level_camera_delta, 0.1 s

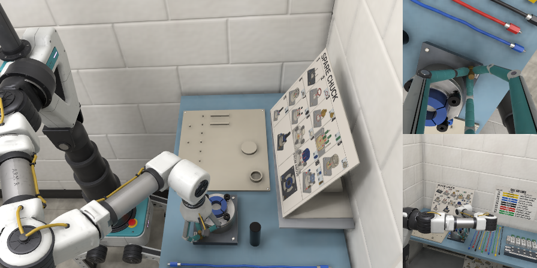R -98 1036 491, -1 100 1, -98 -1 18, 7, tips 0 -8 197, 10 7 198, -9 5 198. Base. Camera 1073, -7 76 64, 100 9 0

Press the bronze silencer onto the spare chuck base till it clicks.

R499509500501500501513t500519492i474484487m527485488
